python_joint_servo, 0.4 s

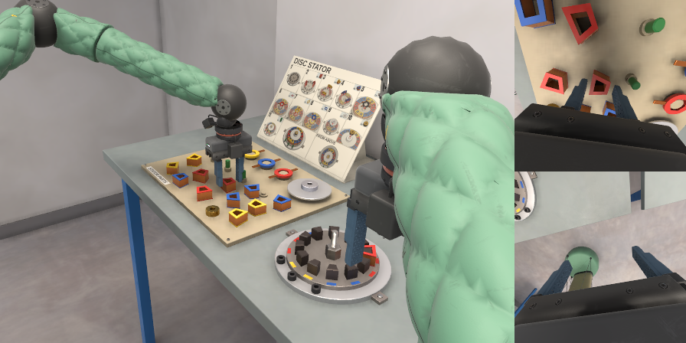R joints 107 76 -85 121 -75 106 -132, 587 -430 1123, 0 0 -100, 0 -100 0, 110. L joints 112 44 -124 100 103 -69 134, 803 259 892, 0 0 -100, 100 -10 0, 46. Torso joints 585. Camera 245 -657 1437, 52 73 -44, 82 -57 2
right.servo_j([1.875, 1.322, -1.484, 2.117, -1.307, 1.851, -2.306])
right.gripper.move(0.110)
left.servo_j([1.960, 0.764, -2.167, 1.749, 1.801, -1.212, 2.335])
left.gripper.move(0.046)
torso.move(0.585)

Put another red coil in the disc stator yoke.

right.servo_j([1.875, 1.324, -1.484, 2.118, -1.307, 1.851, -2.307])
left.servo_j([1.927, 0.774, -2.137, 1.753, 1.763, -1.219, 2.349])
left.gripper.move(0.006)
